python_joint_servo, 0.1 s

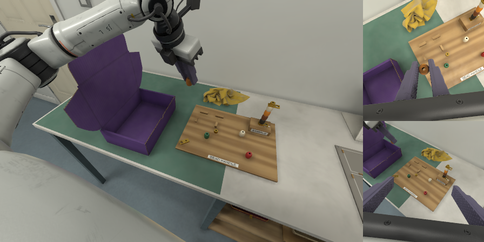R joints 72 62 -20 134 -82 89 34, 397 -168 428, 57 52 -63, 61 -78 -10, 128. L joints 86 49 -67 105 -106 88 38, 560 215 278, 46 -11 -88, -24 -97 0, 22. Torso joints 386. Base. Head 27 47. Camera 141 36 554, 61 31 -73, 45 -89 0
right.servo_j([1.252, 1.074, -0.354, 2.332, -1.434, 1.559, 0.602])
right.gripper.move(0.128)
left.servo_j([1.499, 0.864, -1.168, 1.831, -1.843, 1.540, 0.669])
left.gripper.move(0.022)
torso.move(0.386)
base.move(0.000, 0.000, 0.000)
head.move(0.470, 0.820)

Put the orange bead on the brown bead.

right.servo_j([1.253, 1.073, -0.355, 2.332, -1.434, 1.560, 0.603])
left.servo_j([1.538, 0.961, -1.117, 1.833, -1.768, 1.595, 0.613])
left.gripper.move(0.000)
head.move(0.468, 0.820)
